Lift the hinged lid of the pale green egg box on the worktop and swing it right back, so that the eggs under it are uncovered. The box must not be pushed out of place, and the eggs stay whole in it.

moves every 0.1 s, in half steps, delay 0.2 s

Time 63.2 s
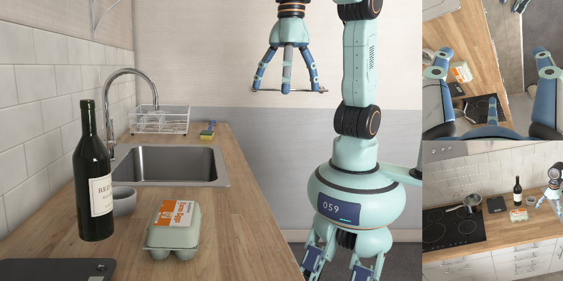C514 R544514435500600501573500432142t500418647i571541647m429541647e608454493

hold
R493502496498506500500
R482506491492518498500
R469512486486530497500
R455516480483540496500
R446520476481550495500
R443522473477554492500
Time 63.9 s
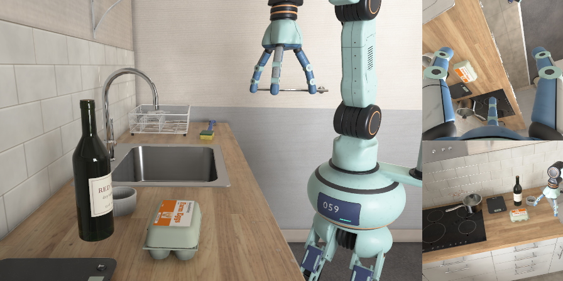C514 R537516432502600492558492419142t500418647i571541647m429541647e604455491

R443524473476554488500
R441524473477556486500
R441526473477556484500
R443526473478554482500
R443526473476552480500
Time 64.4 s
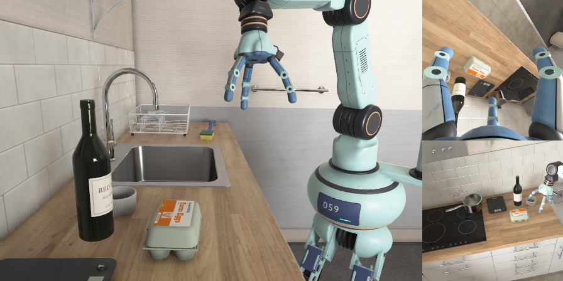C514 R522523423504595470507470405142t500418647i571541647m429541647e594460487

R443528473477550476500
R442530475478550474500
R443532473478550472500
R443530473477550469500
R444532476477548467500
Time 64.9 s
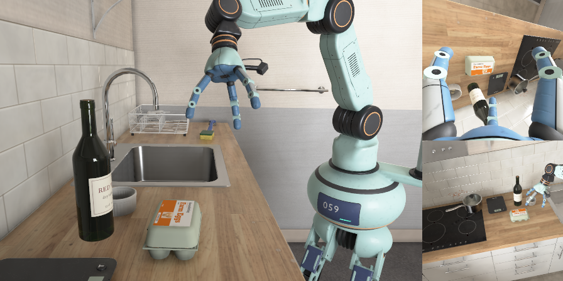C514 R506530415505586449454457422142t500418647i571541647m429541647e581467484

R444534476478544465500
R447534474478542464500
R447536474479542462500
R446538476479540460500
R448540477480538458500
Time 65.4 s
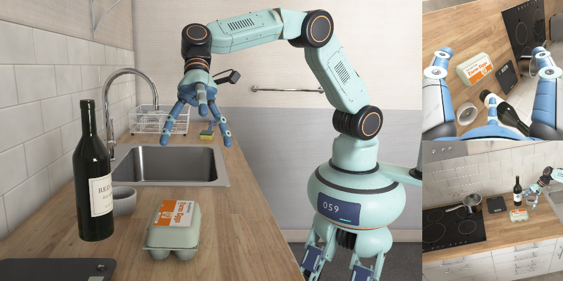C514 R492538409507574433417466455142t500418647i571541647m429541647e569475483

R449540475480538456500
R452540478480534458500
R457538481481528460500
R467532483486522467500
R478524488489516477500
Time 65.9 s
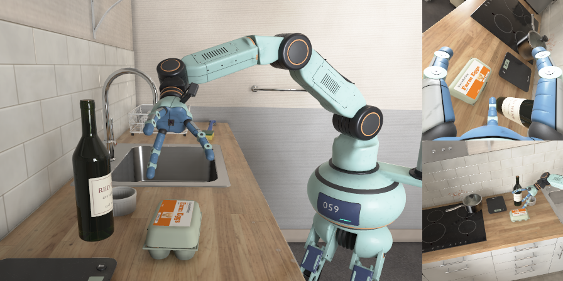C514 R477550401508556417400504493142t500418647i571541647m429541647e553494481

R487514493493510488500
hold
R500500500498500500500
hold
hold
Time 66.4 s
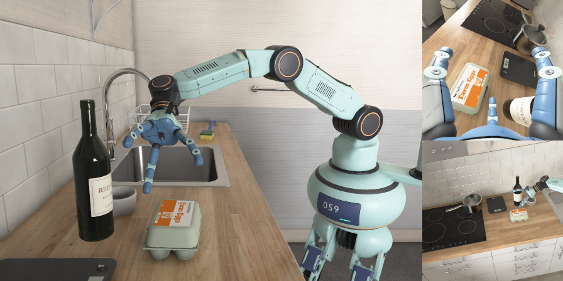C514 R474553399507550414401515500142t500418647i571541647m429541647e549499480

R496514499
R493534496
R492552492
R492562492
R496562493
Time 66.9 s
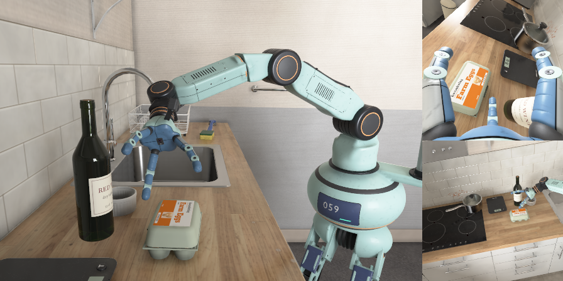C514 R473558399507550414401515500142t500418647i571541647m429541647e548502480

R498558493
R502548492
R508536492
R513522491
R515510489
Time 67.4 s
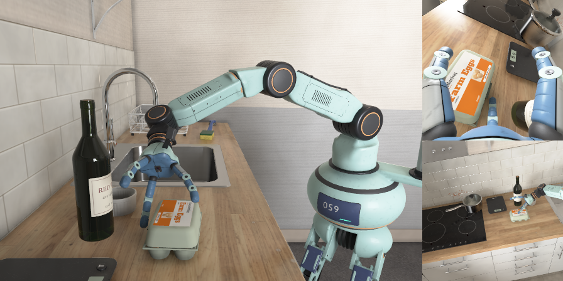C514 R473574397507550414401515500142t500418647i571541647m429541647e545510478

R513500491
R507494496
R502488499
R502484500
R502480500
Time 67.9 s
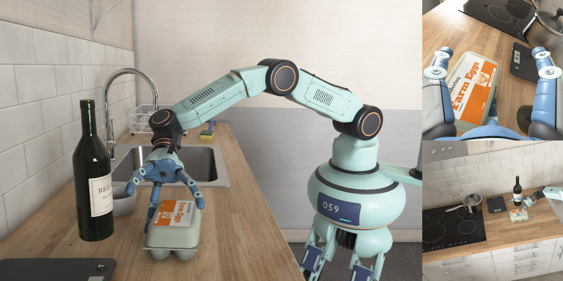C514 R476574395507550414401515500142t500418647i571541647m429541646e546509477

R500476500
R502472500
R506468501
R510460501
R519454499
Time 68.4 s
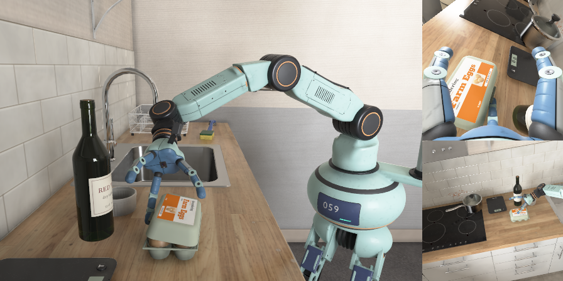C514 R476567395507550414401515500142t500418647i571541647m429541646e548504477

R527448499
R535446499
R544446499
R552450499
R560456499
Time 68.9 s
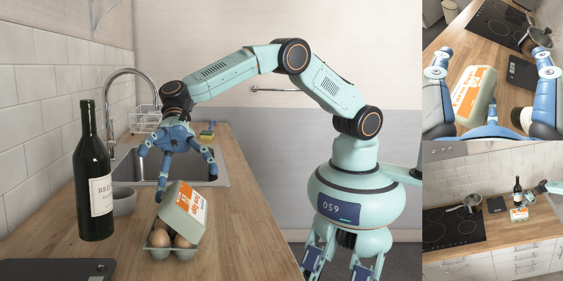C514 R483554395507550414401515500142t500418647i571541647m429541646e554494478

R566464500
R570476499
R573486498
R573498498
R573510498
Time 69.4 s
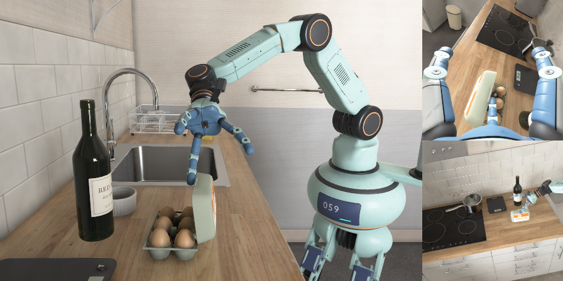C514 R503545394507550414401515501142t500418647i571541647m429541646e570476480

R568522499
R562530499
R552534499500500498500
R539530500
R525522500
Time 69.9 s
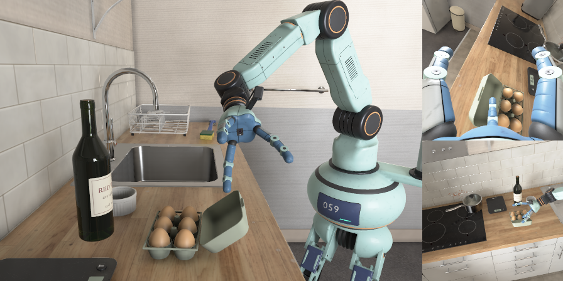C514 R520550394507550414401515501142t500418647i571541647m429541646e579469481

R508510500
hold
R500500500
hold
R500486508
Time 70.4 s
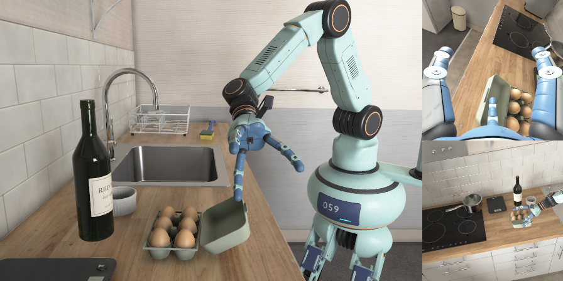C514 R524553394507550414401515501142t500418647i571541647m429541646e580469481

R497464522
R497440536
R496424547
R496424547
R498436539
R498458524
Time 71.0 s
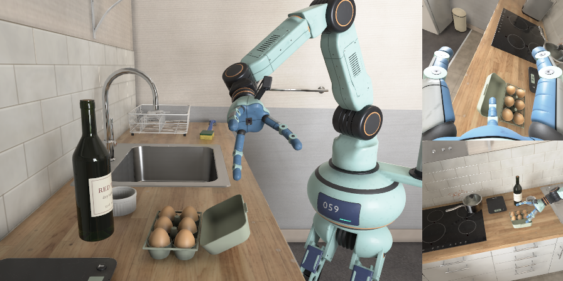C514 R523539403507550414401515501142t500418647i571541647m429541646e587462488

hold
R500498500
hold
hold
hold
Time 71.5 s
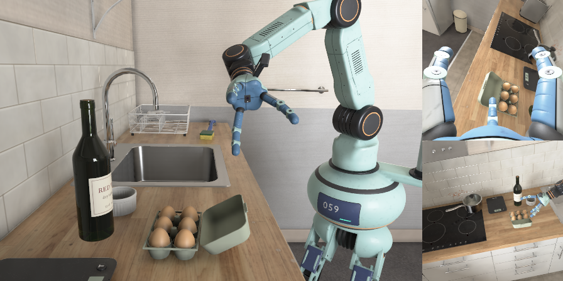C514 R523532407507550414401515501142t500418647i571541647m429541646e590460490

hold
hold
hold
hold
hold
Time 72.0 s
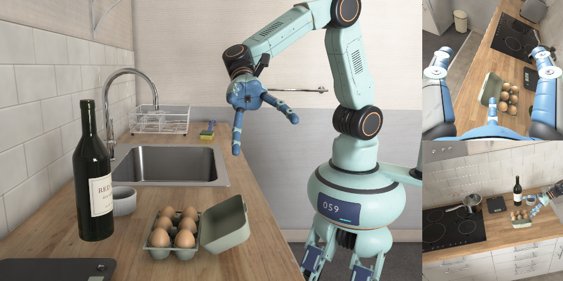C514 R523532407507550414401515501142t500418647i571541647m429541646e590461490

hold
hold
hold
hold
hold
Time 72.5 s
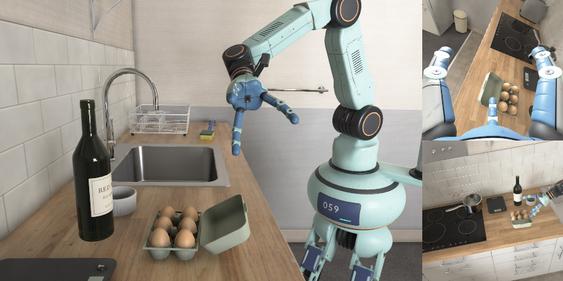C514 R523532407507550414401515501142t500418647i571541647m429541646e590461490

done
